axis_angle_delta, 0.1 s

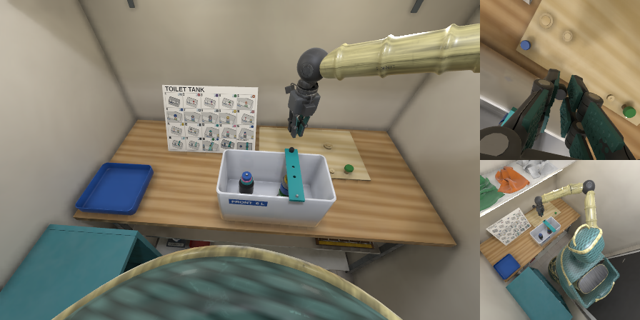R 718 -32 230, 1 0 -100, 46 -89 1, 13. Base. Camera 126 20 702, 63 17 -75, 26 -97 0

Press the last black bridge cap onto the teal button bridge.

position: -5.4 -0.6 1.3; rotation: -0.03 0.14 -0.99 3.5; gripper: 0.7
base: 0.0 0.0 0.0
